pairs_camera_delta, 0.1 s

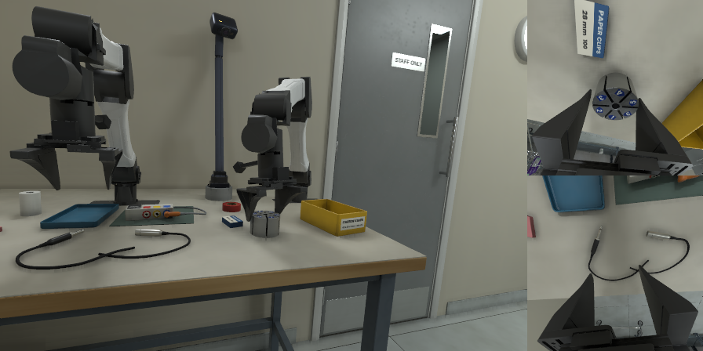R -332 15 462, -8 98 17, 92 1 39, 75. L -2 93 597, 4 100 4, 87 -5 50, 75. Camera 1057, 5 -99 -12

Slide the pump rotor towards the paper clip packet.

L: position x=+2 y=-3 z=+5 rotation rx=+1.3 ry=+0.1 rz=-0.4
